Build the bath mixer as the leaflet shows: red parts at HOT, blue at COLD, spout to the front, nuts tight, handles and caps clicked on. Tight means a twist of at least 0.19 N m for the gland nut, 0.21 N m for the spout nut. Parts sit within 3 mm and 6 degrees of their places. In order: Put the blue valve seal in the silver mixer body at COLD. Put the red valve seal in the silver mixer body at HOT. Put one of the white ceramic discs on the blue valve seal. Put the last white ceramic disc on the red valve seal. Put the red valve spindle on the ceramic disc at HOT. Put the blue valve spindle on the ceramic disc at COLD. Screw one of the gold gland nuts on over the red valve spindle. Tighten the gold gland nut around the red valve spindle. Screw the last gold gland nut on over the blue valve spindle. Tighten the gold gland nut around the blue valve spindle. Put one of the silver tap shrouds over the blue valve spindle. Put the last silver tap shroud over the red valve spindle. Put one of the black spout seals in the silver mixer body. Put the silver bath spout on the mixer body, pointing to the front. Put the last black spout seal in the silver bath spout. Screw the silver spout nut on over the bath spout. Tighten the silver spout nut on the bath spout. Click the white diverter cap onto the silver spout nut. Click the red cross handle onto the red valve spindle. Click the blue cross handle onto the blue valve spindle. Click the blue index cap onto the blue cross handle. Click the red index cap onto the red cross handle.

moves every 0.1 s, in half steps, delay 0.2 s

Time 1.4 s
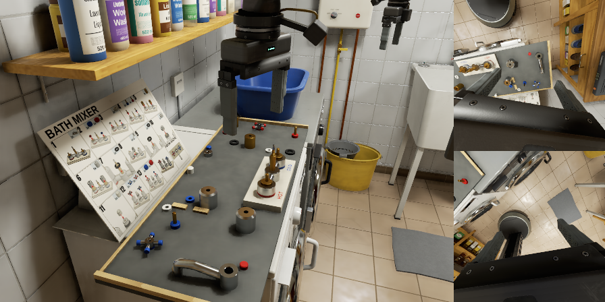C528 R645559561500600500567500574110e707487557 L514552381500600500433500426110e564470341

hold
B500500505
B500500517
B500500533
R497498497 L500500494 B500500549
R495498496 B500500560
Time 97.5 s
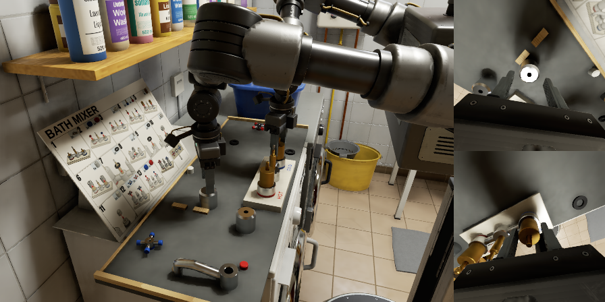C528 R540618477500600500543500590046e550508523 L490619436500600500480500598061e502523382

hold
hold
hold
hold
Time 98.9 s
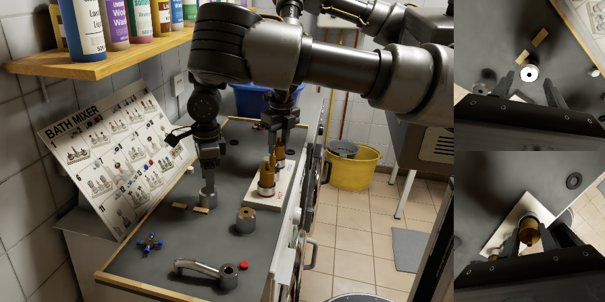C528 R540617477500600500588500548037e550509524 L490619436500600500480500598061e503523382

R500500500499628502500
R500500500499628502500
R500500500499626502500e499512510
R500500500500626500500
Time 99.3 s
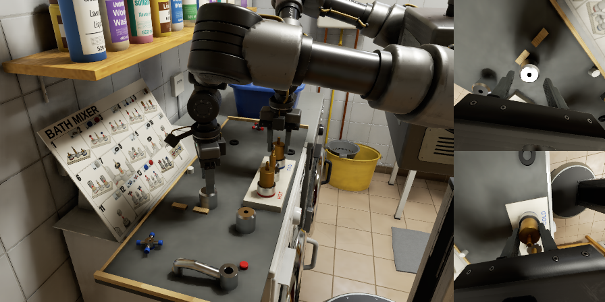C528 R540618477500600500593500463037e549512526 L490619435500600500480500598061e503523382

R500500500500626500500
R500500500500628500500e499510507
R500500500500626500500
R500500500500628500500
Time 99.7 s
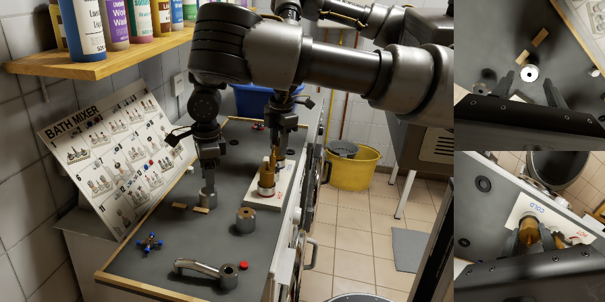C528 R540618477500600500531500405037e549515528 L490619436500600500480500598061e503523382

R500500500500628500500
R500500500500628500500e499512507
R500500500500628500500
R500500500500626500500
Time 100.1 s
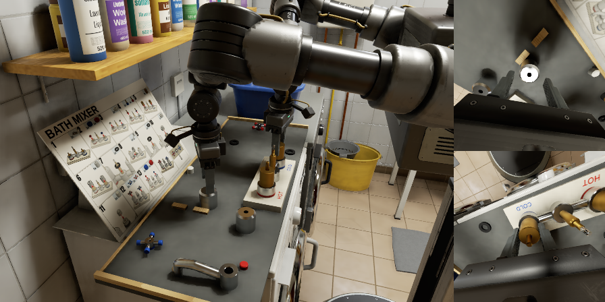C528 R540618477500600500446500416037e549518529 L490619436500600500480500598061e503523382

R500500500500626500500e499512507
R500500500500626500500
R500500500500628500500
R500500500500628500500e499514504
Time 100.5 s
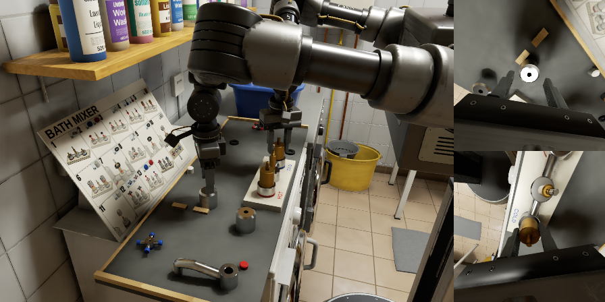C528 R540618477500600500401500488037e549520531 L490619436500600500480500598061e503523382

R500500500500626500500
R500500500500626500500e499512504
R500500500500618500500
R500500500500578500500
